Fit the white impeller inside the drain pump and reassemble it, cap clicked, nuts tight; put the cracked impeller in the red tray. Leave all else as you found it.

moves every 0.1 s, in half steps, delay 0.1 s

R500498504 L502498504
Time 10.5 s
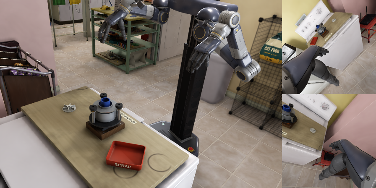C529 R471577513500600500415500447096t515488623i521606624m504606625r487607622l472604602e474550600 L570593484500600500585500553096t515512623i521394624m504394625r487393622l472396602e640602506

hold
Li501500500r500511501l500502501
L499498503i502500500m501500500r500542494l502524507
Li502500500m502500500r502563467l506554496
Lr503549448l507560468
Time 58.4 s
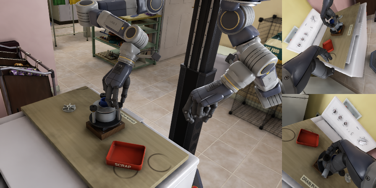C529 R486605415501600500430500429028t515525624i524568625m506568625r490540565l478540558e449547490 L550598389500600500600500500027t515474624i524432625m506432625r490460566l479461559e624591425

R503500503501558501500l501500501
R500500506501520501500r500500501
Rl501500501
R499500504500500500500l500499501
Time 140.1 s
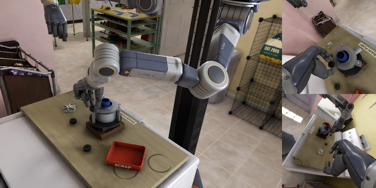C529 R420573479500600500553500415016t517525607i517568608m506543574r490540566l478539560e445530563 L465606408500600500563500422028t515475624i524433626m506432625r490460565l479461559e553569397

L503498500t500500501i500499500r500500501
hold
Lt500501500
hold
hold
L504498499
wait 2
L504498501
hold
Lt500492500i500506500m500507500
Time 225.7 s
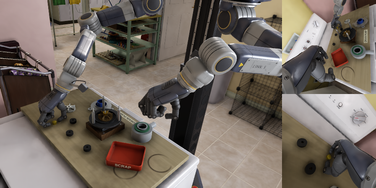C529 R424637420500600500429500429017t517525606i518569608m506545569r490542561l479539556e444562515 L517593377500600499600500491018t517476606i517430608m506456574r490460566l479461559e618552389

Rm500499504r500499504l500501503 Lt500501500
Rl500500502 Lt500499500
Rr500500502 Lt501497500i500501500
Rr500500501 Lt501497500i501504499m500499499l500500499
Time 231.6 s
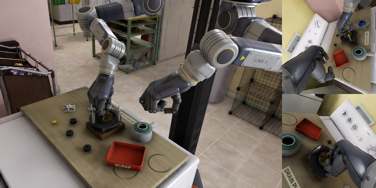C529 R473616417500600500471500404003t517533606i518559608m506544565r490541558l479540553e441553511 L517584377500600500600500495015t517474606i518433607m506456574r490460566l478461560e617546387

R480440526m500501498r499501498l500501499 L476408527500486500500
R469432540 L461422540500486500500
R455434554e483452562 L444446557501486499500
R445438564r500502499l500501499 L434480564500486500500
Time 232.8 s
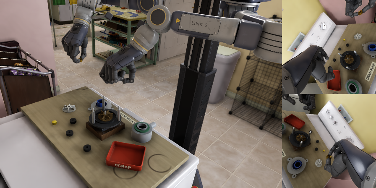C529 R441581454500600499471499404004t517533606i518559608m506545563r490543556l478542551e444535560 L483587408500600500597500526015t517474606i518433607m506456574r490460566l478461560e578535380

R438466574e530494558 L466586534499486501500
R439470572e528500551 L472586528500486500500
R442474570 L480584523500488500500
R454480558 L489572514499490501500e475544514
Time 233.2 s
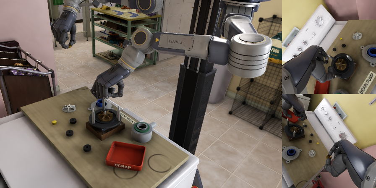C529 R427575470501600499471499404004t517533606i518559608m506545563r490543556l478542551e451535573 L475606415501600500593499536015t517474606i518433607m506456574r490460566l478461560e566547383

R468490541501500501500 L496552507499492501500e483530511
R483496523 L501530501e494518506
R496498510 L503512500e497508503
hold
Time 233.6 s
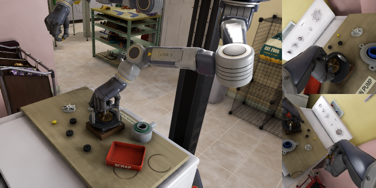C529 R420573478500600500471500404004t517533606i518559608m506545563r490543556l478542551e453536576 L474617417500600499592500540015t517474606i518433607m506456574r490460566l478461560e564551385

R504498499
hold
hold
hold
R506498497 L504498499
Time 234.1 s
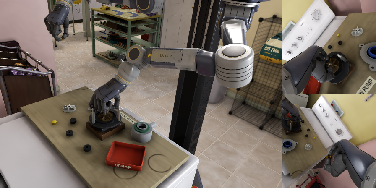C529 R420573478500600500471500404004t517533606i518559608m506545563r490543556l478542551e453535576 L474617417500600499592500540015t517474606i518433607m506456574r490460566l478461560e564551385

L506498497
hold
hold
hold
L506480500500502500500
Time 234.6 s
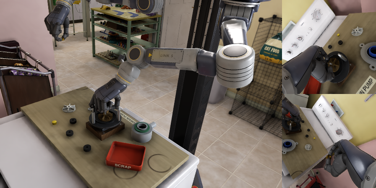C529 R420573478500600500471500404004t517533606i518559608m506545563r490543556l478542551e453535575 L474617416500600499592500540015t517474606i518433607m506456574r490460566l478461560e564551385

L508460497500506500500
L518440484500512500500e527458484
R506498500 L531428472500518500500e549444479
L547430462501520501500e569450481
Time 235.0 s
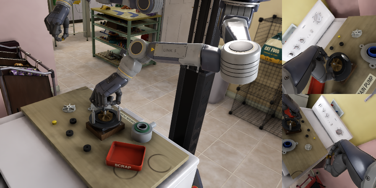C529 R420573478500600500471500404004t517533606i518559608m506545563r490543556l478542551e453535575 L476609415500600499593500536015t517474606i518433607m506456574r490460566l478461560e567546383

L558440450501520501500e585454486
L565450443500520500500e596464491
L568460440500520500500e596474500
L570470437501520499500
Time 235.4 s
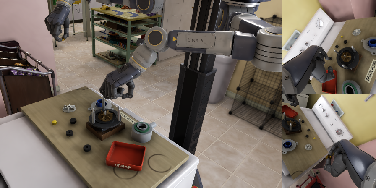C529 R421573478500600500471500404004t517533606i518559608m506545563r490543556l478542551e453535575 L489594403500600499598501519015t517474606i518433607m506456574r490460566l478461560e591534379

L573478437501520499500
L573484435500520500500
L573492435500522500500e579516522
L570500440500520500500e559520522
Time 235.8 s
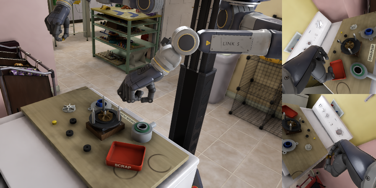C529 R421573478500600500471500404004t517533606i518559608m506545563r490543556l478542551e453535575 L505590388500600500600500504015t517474606i518433607m506456574r490460566l478461560e611536384

L562506446500518500500e550526521
L544512462499514499500
L527516479499510499500
L514510491
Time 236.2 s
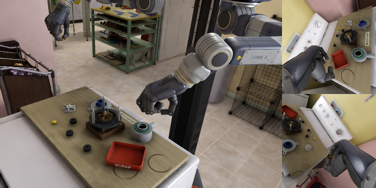C529 R421573478500600500471500404004t517533606i518559608m506545563r490543556l478542551e453535575 L516592378499600500600501492015t517474606i518433607m506456574r490460566l478461560e619541387

hold
hold
hold
hold
Li500499501
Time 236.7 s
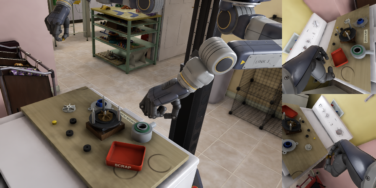C529 R421573478500600500471500404004t517533606i518559608m506545563r490543556l478542551e453535575 L517593377500600500600500491015t517474606i518432607m506456574r490460566l478461560e619541387

Lt513494503i499491505m500500505r500500502
Lt536477500i500466509m498490532r500500517l501501506
Lt546458489i502441499m497446550r497473548l497492530
Lt534446475i509441486m498402526r493422545l486458543
Lt506446467i508466484m500406491r493403513l479424521
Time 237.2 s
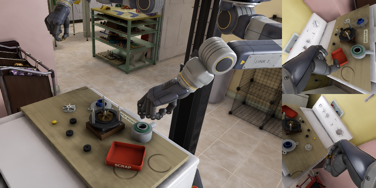C529 R421573478500600500471500404004t517533606i518559608m506545563r490543556l478542551e453535575 L517593377500600500600500491026t562443603i518382614m503423623r488448605l479458582e619541387

Lt490462475i507485488r496427482l482431495
Lt493482485i503495495m501489492r500478488l495469489
Lt495498500i498508508m500508507r501498498l500491493
Lt496515511i491538526m500545521r501521512l502506504
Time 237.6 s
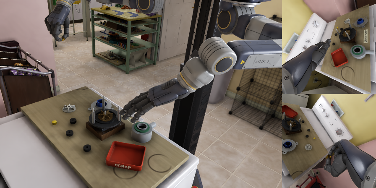C529 R421573478500600500471500404004t517533606i518559608m506545563r490543556l478542551e453535575 L517593377500600500600500491028t561397572i526358599m504351607r483363605l458385593e619541387

Lt487529515i491570528m500588502r504569510l507539512
Lt477540508i496578513m502589463r506591475l516571492
Lt469542496i499550501m503553453r505567450l515563466
Lt477529494r503524456l519528460
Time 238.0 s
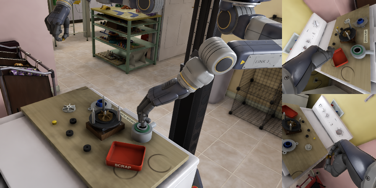C529 R421573478500600500471500404004t517533606i518559608m506545563r490543556l478542551e453535575 L517593377500600500600500491000t541432587i517440628m505451595r488450599l465450595e619541387

Lt487514496i500504499l506505478
Lt494505498i500501500m500500494r500500494l502501492
L500500503501502501500t498502499i500503499l500500496
L487504513501508507500t498502499
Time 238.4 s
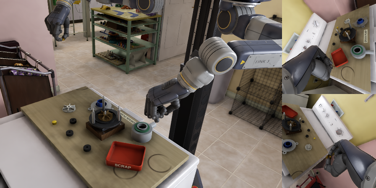C529 R421573478500600500471500404004t517533606i518559608m506545563r490543556l478542551e453535575 L517593377500600500600500491000t524455582i517450625m506456576r490460567l478462562e619542387

L473508524500514514500t499501498
L463514534503518520500t498500498
L458518540504522524500e482556504
L454518541506524525500t499500500e477558506
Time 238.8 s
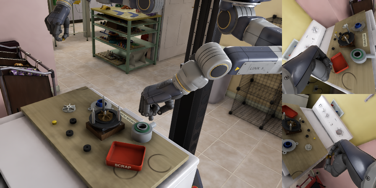C529 R421573478500600500471500404004t517533606i518559608m506545563r490543556l478542551e453535575 L510595383488599502597512480000t522456580i517452625m506456574r490460566l478461560e616551388

L455518540507524524500
L455520540507524524500
L455520540509522523500
L455522540511522523500
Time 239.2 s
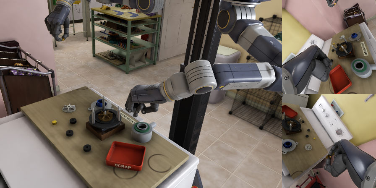C529 R421573478500600500471500404004t517533606i518559608m506545563r490543556l478542551e453535575 L499600392471595512588531463000t521456580i517452625m506456574r490460566l478461560e609566391

L453522538511524523500e452554514
L453522538511524523500e446548514
L455524537511524523500e442546516
L455526537514524523500e438540517
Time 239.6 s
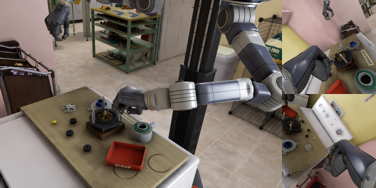C529 R421573478500600500471500404004t517533606i518559608m506545563r490543556l478542551e453535575 L487604401459587526573548452000t521456580i517452625m506456574r490460566l478461560e598577394

L455528537516524521500
L461532531516522518500
L468534527513518516500
L483530517507512510500
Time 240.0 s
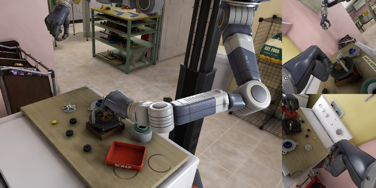C529 R420573478500600500471500404004t517533606i518559608m506545563r490543556l478542551e453535575 L477611409453577544556564448000t521456580i517452625m506456574r490460566l478461560e583583398

L497526506
L503514500
L503504500500500500500
hold
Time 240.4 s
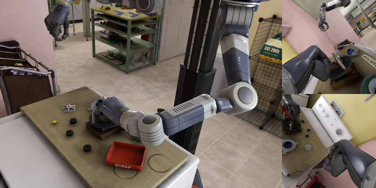C529 R421573478500600500471500404004t517533606i518559608m506545563r490543556l478542551e453535575 L476616410453574547552567447000t521456580i517452625m506456574r490460566l478461560e580584399

L503498500
hold
L503506500
L503512500
L504514501
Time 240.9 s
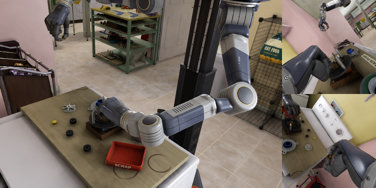C529 R420573478500600500471500404004t517533606i518559608m506545563r490543556l478542551e453535575 L476617410453574547552567447000t521456580i517452625m506456574r490460566l478461560e580585399

L504512501
L506506503
L508500503
L513500504
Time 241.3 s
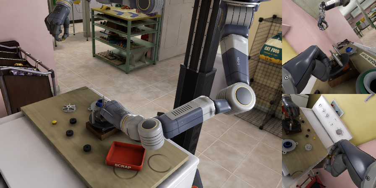C529 R420573478500600500471500404004t517533606i518559608m506545563r490543556l478542551e453535575 L476619410453574547552567447000t521456580i517452625m506456574r490460566l478461560e580586400

L513500507e511498497
L513498510i500502500
L511498508
L510498507i500501500
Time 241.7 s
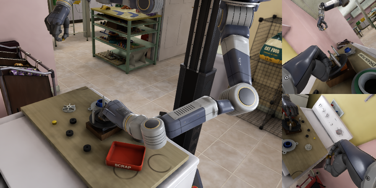C529 R420573478500600500471500404004t517533606i518559608m506545563r490543556l478542551e453535575 L478619412453574547552567447000t521456580i517452625m506456574r490460566l478461560e583586400

L509498506
hold
L504498501
L503484500
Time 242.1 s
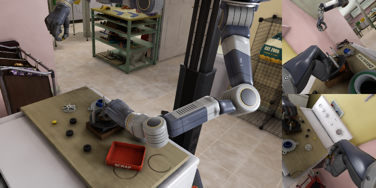C529 R421573478500600500471500404004t517533606i518559608m506545563r490543556l478542551e453535575 L479619413453574547552567447000t521456580i517452625m506456574r490460566l478461560e584586401

L504468499500498500500
L513456493494490494500
L525452483487482487500
L537454472484478482500e559466477
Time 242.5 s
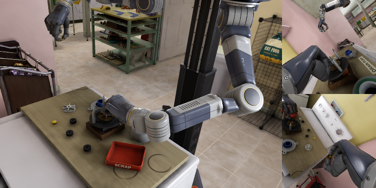C529 R420573478500600500471500404004t517533606i518559608m506545563r490543556l478542551e453535575 L481612411453577542557563448000t521456580i517452624m506456574r490460566l478461560e591584399

L544460464486476480500e559458474
L547466462486476480500e556456477
L548468460487476479500e552452479
L546470459487476479500e548444477
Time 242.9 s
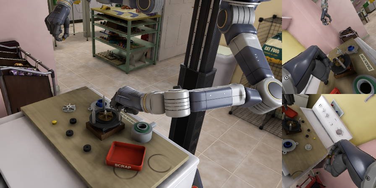C529 R421573478500600500471500404004t517533606i518559608m506545563r490543556l478542551e453535575 L490604402460588525575547453000t521456580i517452624m506456574r490460566l478461560e604574394

L546474459489476477500
L549476459490476476500
L548476457490476476500
L548478457491476475500e525430483
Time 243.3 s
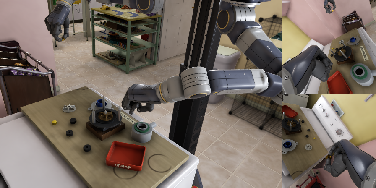C529 R421573478500600500471500404004t517533606i518559608m506545563r490543556l478542551e453535575 L501599392473596510589529466000t521456580i517452624m506456574r490460566l478461560e614561390

L548480457493476476500e523428486
L546480456493476476500
L545480457496478476500
L538484464497480480500
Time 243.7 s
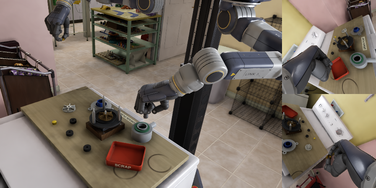C529 R421573478500600500471500404004t517533606i518559608m506545563r490543556l478542551e453535575 L512594382490600501598510482000t521456580i517452624m506456574r490460566l478461560e618547388

L530490473499486484500
L517494486499492490500
hold
hold
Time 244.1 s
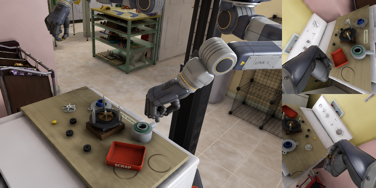C529 R421573478500600500471500404004t517533606i518559608m506545563r490543556l478542551e453535575 L517592377500600500600500491000t521456580i517452624m506456574r490460566l478461560e619542387

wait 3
L503500503
hold
L501500501
L501500501
hold
hold
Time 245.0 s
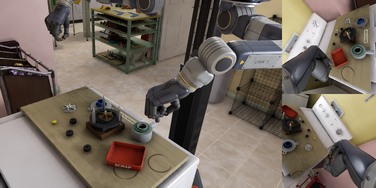C529 R421573478500600500471500404004t517533606i518559608m506545563r490543556l478542551e453535575 L517593377500600500600500491000t521456580i517452624m506456574r490460566l478461560e619542387

Lt500500502i500497501
Lt499502518i498483504
Lt496519538i497464504
Lt495542539i498455499
Lt496551522i500461495l501500500
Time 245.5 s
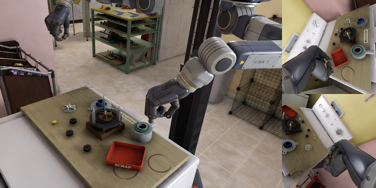C529 R421573478500600500471500404004t517533606i518559608m506545563r490543556l478542551e453535575 L517593377500600500600500491023t517474619i514417629m506456574r490460566l478461560e619542387

Lt498533506
Lt499517498
Lt499507498
Lt500504499
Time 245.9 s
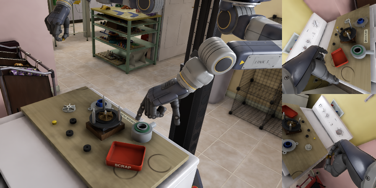C529 R421573478500600500471500404004t517533606i518559608m506545563r490543556l478542551e453535575 L517593377500600500600500491070t515510623i515395624m506456574r490460566l478461560e619542387

hold
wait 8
Lt500499500i500504501
Lt500490501i500516501
Lt500488501i500517497
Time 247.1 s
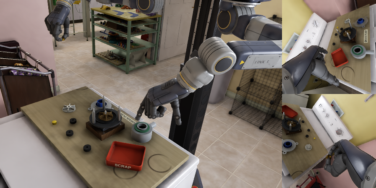C529 R421573478500600500471500404004t517533606i518559608m506545563r490543556l478542551e453535575 L517593377500600500600500491069t515511623i515398624m506456574r490460566l478461560e619542387

Lt500487499i500514491
Lt500489494i501513484
Lt500488486i501511487
Lt500489485i501510493
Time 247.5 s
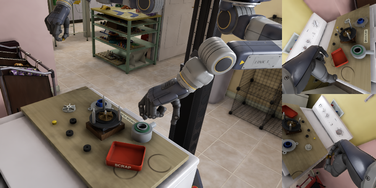C529 R421573478500600500471500404004t517533606i518559608m506545563r490543556l478542551e453535575 L517593377500600500600500491039t516493620i516421612m506456574r490460566l478461560e619542387

Lt501489489i501509499
Lt501488495i501505500
Lt501492498i500501499
Lt500500499i501504499m500500499r500500499l501500499
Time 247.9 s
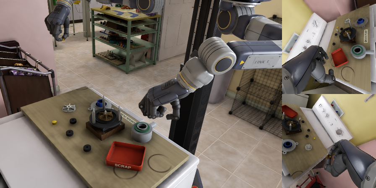C529 R421573478500600500471500404004t517533606i518559608m506545563r490543556l478542551e453535575 L517593377500600500600500491020t517478607i517431608m506456574r490460566l478461560e619542387

Lt500500499i500501500m500501500r501500500
Lm500500501
Lt500498500i500499500m500500501
Lt500498500i500503499m500500499r499500499
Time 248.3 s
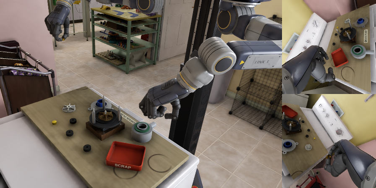C529 R421573478500600500471500404004t517533606i518559608m506545563r490543556l478542551e453535575 L517593377500600500600500491016t517475606i517433607m506457574r490460566l479461559e619542387

Li500501500m500500499r499500500
Li500499500
Lt501499500m500500501
Li500499500
L501484501e497486497
L500464503500498500500e496474496
L497438506500494500500e499462496
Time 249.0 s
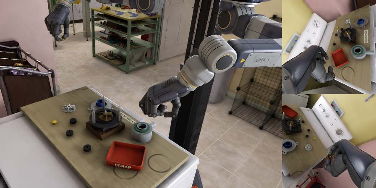C529 R421573478500600500471500404004t517533606i518559608m506545563r490543556l478542551e453535575 L517589377500600500600500492015t518474606i517432607m506457575r490460566l479461559e619539387

L494414509500492500500e494452494
L485404518500492500500e484442493
L475406528500490500500e475440492
L458422543500490500500e460442489
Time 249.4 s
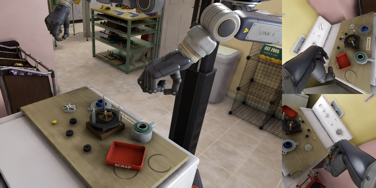C529 R421573478500600500471500404004t517533606i518559608m506545563r490543556l478542551e453535575 L513569381500600499600500499015t518474606i517432607m506457575r490460566l479461559e616527386

L441444554500490500500e442464482
L432482563500490500500e429490478
L431516567501490501500e424498481
L434540564501490501500e419516482
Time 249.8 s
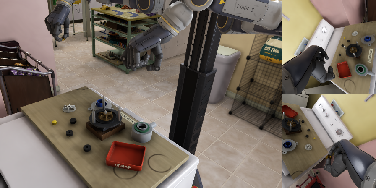C529 R420573478500600500471500404004t517533606i518559608m506545563r490543556l478542551e453535575 L499564394500600500600500506015t518474606i517432607m506457575r490460566l479461559e602522382

L439556558500490500500e419526485
L445568555500490500500e425520490
L449574551499490501500
L455580545500490503500
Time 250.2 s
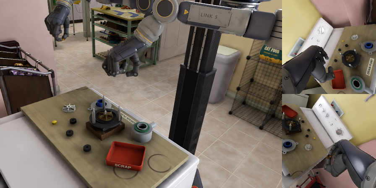C529 R421573478500600500471500404004t517533606i518559608m506545563r490543556l478542551e453535575 L485579406501600499599499514015t518474606i517432607m506457575r490460566l479461559e584527380

L461584540500490503500
L466590534500490500500e439544504
L470592530500490500500
L476592524499490501500
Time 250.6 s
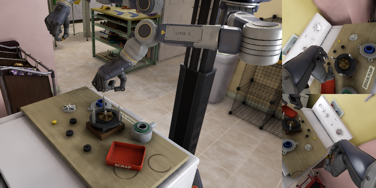C529 R420573478500600500471500404004t517533606i518559608m506545563r490543556l478542551e453536575 L477599414501600500598499521015t518474606i517432607m506457575r490460566l479461559e571537381

L485588518499492501500e468558513
L493572510501492501500e479548513
L499552504e487534510
L501528501499498501500
